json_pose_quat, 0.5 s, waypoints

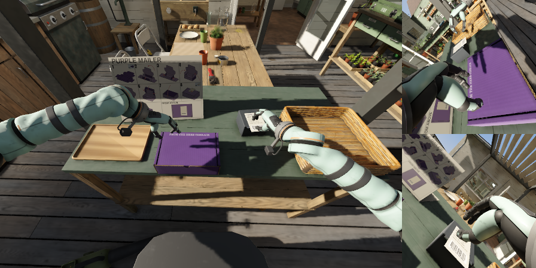R 532 -214 150, 52 19 -83, 80 23 55, 22, tips 13 22 104, 18 56 105, 3 57 105. L 479 126 145, -3 -6 -100, -38 92 -4, 46, tips 13 -16 104, 17 -87 105, 3 -61 105. Base. Head 0 45. Camera 131 0 578, 63 0 -78, 0 -100 0
{"right": {"position": [0.532, -0.214, 0.150], "rotation": [0.159, 0.572, 0.768, 0.241], "gripper": 0.022, "thumb": [0.013, 0.022, 0.104], "index": [0.018, 0.056, 0.105], "middle": [0.003, 0.057, 0.105]}, "left": {"position": [0.479, 0.126, 0.145], "rotation": [0.022, 0.192, -0.981, 0.027], "gripper": 0.046, "thumb": [0.013, -0.016, 0.104], "index": [0.017, -0.087, 0.105], "middle": [0.003, -0.061, 0.105]}, "base": [0.000, 0.000, 0.000], "head": [-0.001, 0.780]}

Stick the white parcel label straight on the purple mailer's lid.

{"right": {"position": [0.527, -0.260, 0.131], "rotation": [0.243, 0.632, 0.688, 0.261], "gripper": 0.024, "thumb": [0.013, 0.020, 0.104], "index": [0.018, 0.057, 0.105]}, "left": {"position": [0.487, 0.143, 0.145], "rotation": [-0.001, 0.127, -0.992, 0.026], "gripper": 0.038, "thumb": [0.013, -0.019, 0.104], "middle": [0.003, -0.052, 0.105]}, "head": [0.001, 0.779]}
